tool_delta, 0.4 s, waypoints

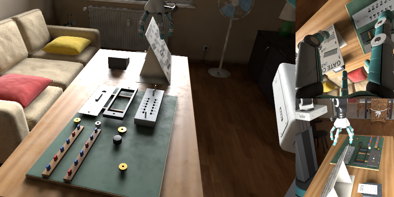R 48 298 1072, 0 100 1, -100 0 5, 130, tips 0 -72 148, 108 -35 133, 43 60 148, -43 59 148, -108 -35 133. Base. Camera 591, 3 53 85, 100 -5 0

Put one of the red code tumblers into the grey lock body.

R603554520500500504487t500507498i504498496m496494499r504494499l496498496 B500500500
